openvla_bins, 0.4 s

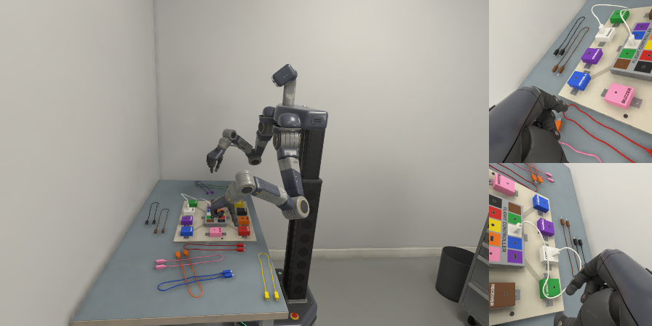R -179 43 1553, -22 92 32, -49 17 -85, 15, tips 15 26 125, 15 68 125, 6 43 74, -10 40 66, -21 39 59. L -86 233 1075, 2 92 39, 87 18 -46, 71, tips 15 12 123, 15 -104 124, 6 -44 74, -10 -40 66, -22 -39 60. Base. Camera 1485, 5 -96 -27

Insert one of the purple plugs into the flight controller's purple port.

113 123 209 99 192 106 39 128 128 128 128 128 128 128 128 128 128 128 128 128 128 128 128 128 128 128 128 128 189 128 128 128 128 128 128 128 128 128 128 128 128 128 128 128 128 128 128
